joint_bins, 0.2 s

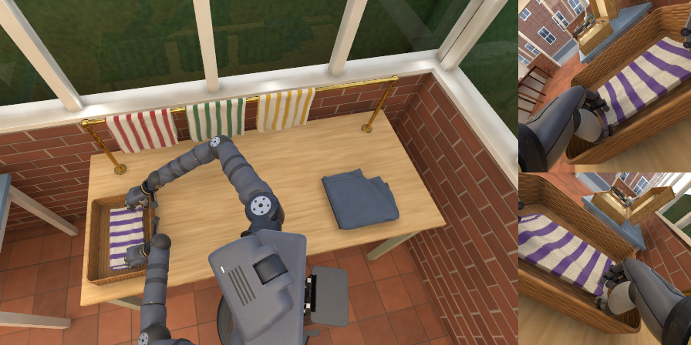R joints 73 56 -102 78 81 -18 10, 631 -328 44, 10 9 -99, 94 33 12, 27, tips 15 26 124, 21 68 126, 4 68 125, -12 68 122, -28 71 109. L joints 59 -8 -89 68 16 -87 100, 558 -124 43, 13 -1 -99, -94 -31 -12, 27, tips 15 -26 125, 21 -68 125, 4 -68 125, -13 -68 122, -28 -70 109. Torso joints 732. Base. Camera 74 116 1273, 3 -50 -87, -99 -12 3

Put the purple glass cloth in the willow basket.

131 132 129 134 124 124 132 73 128 128 128 128 128 128 128 128 128 128 128 128 128 128 128 129 128 130 133 129 123 128 71 128 128 128 128 128 128 128 128 128 128 128 128 128 128 128 128 128 128 128
